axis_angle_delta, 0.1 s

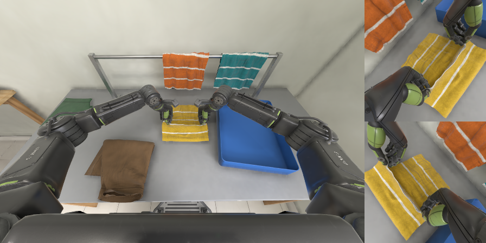R 510 -112 69, -33 0 -94, 89 34 -31, 0, tips 15 48 120, 21 55 125, 4 55 124, -13 52 122, -28 54 109. L 512 79 70, -32 1 -95, -89 35 30, 0, tips 17 -44 122, 22 -57 125, 4 -54 123, -13 -52 122, -28 -54 109. Base. Head 0 52. Camera 99 0 613, 61 0 -79, 0 -100 0

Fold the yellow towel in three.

right position: 1.7 0.0 -1.6; rotation: 0.01 0.95 -0.30 1.6; gripper: 0.0; thumb: 0.2 0.8 -0.4; index: -0.1 -0.8 -0.3; middle: 0.0 -0.2 -0.1; ring: 0.0 0.0 0.0; little: 0.0 0.0 0.0
left position: 1.7 0.0 -1.6; rotation: 0.01 1.00 0.00 1.6; thumb: 0.0 -1.1 -0.5; index: -0.1 1.1 -0.4; middle: 0.0 0.1 0.0; ring: 0.0 -0.1 0.0; little: 0.0 -0.1 0.0
base: 0.0 0.0 0.0
